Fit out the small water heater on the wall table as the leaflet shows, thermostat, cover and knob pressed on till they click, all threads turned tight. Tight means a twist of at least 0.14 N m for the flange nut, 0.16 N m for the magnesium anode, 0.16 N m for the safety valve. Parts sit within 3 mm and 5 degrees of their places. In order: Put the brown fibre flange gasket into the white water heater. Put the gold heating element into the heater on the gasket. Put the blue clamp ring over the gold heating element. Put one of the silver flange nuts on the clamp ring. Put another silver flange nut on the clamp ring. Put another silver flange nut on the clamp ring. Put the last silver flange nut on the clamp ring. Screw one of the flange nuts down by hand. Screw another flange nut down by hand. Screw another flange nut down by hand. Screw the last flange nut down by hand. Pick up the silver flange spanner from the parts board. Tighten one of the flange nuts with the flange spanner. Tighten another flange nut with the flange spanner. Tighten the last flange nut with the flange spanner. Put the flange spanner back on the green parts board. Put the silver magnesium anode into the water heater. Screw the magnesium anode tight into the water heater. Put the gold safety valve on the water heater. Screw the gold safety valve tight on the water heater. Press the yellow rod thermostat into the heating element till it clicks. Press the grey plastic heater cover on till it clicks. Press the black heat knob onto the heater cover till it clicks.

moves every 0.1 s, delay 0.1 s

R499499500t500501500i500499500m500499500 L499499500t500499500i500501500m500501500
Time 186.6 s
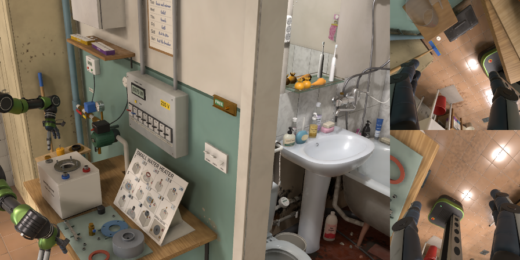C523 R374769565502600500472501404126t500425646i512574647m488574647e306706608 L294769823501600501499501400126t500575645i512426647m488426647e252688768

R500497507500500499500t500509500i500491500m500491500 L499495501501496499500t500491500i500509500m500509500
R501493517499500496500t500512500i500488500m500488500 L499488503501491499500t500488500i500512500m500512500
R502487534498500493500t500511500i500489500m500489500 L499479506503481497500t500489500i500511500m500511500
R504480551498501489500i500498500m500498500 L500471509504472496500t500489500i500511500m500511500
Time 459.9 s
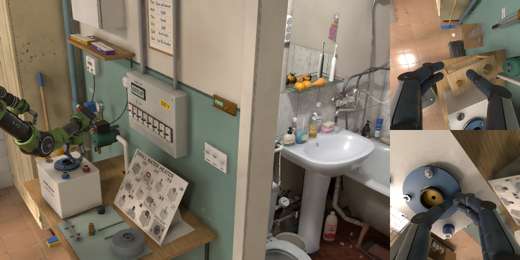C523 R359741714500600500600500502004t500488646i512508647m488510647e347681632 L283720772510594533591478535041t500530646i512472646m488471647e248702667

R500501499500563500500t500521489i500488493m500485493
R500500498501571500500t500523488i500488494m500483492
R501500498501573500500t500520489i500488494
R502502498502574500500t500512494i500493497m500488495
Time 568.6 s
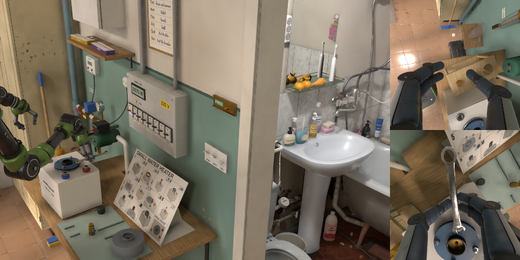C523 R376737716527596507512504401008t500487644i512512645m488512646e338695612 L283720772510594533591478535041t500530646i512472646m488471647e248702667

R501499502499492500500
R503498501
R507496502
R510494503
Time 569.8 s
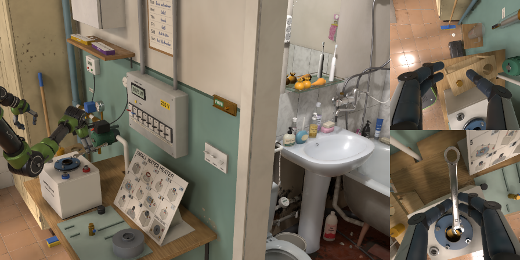C523 R373729721522596515539505408008t500487644i512513646m488512646e341693615 L283720772510594533591478535041t500530646i512472646m488471647e248702667

R442496529502453505500
R441497530502452505500
R443498529503454505500
R447499526502459505500
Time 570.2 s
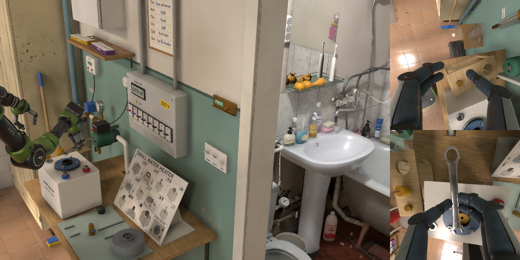C523 R355728730508597524578509439008t500487644i512513646m488512646e341689622 L283720772510594533591478535041t500530646i512472646m488471647e248702667

R456502522502465504500
R464506517501471503500
R476511511501478502500
R484515507501484502500
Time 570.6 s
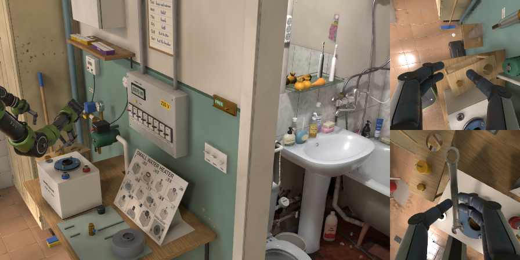C523 R341729738494597526595513473008t500487644i512513646m488512646e341682633 L283720772510594533591478535041t500530646i512472646m488471647e248702667

R492516502
R497515500
R499510499500499500500
hold
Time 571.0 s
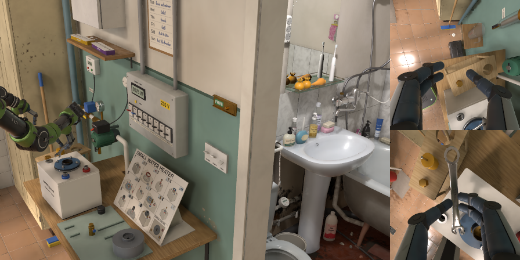C523 R338734739490596525598514483008t500487644i512513646m488512646e341678637 L283720772510594533591478535041t500530646i512472646m488471647e248702667

hold
hold
R500499498
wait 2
R499501496500498500500
R499503494500496500500
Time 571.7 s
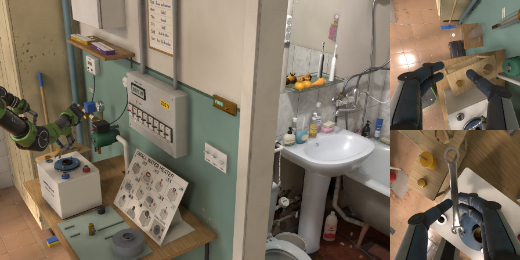C523 R338736739491596525598514483008t500487644i512513646m488512646e341678638 L283720772510594533591478535041t500530646i512472646m488471647e248702667

R499504493500496500500
R501503493500497500500
R499501494500496500500
R497499495501495499500
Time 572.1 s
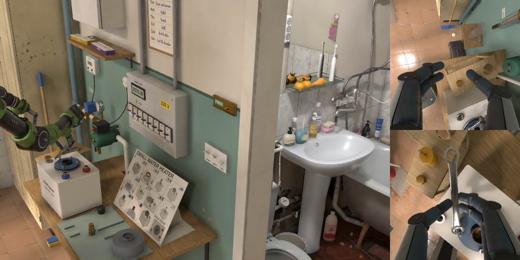C523 R337737738490596524598514487008t500487644i512513646m488512646e341678637 L283720772510594533591478535041t500530646i512472646m488471647e248702667

R494499496501493498500
R492498497501493498500
R492498497501492498500
R492498497501491497500
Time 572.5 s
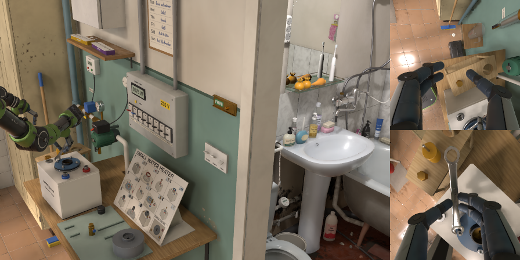C523 R336737737490596525599512494008t500487644i512513646m488512646e341678637 L283720772510594533591478535041t500530646i512472646m488471647e248702667

R492498497502490497500
R492498497502489497500
R492498497502489497500
R492498497501489497500
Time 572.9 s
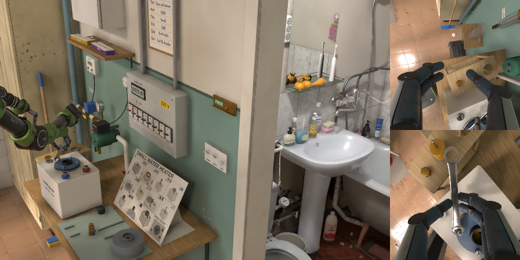C523 R333737737490596525599509505008t500487644i512513646m488512646e340678638 L283720772510594533591478535041t500530646i512472646m488471647e248702667

R492498496501490497500
R493498496501490497500
R494498495502490497500
R495499494501491497500
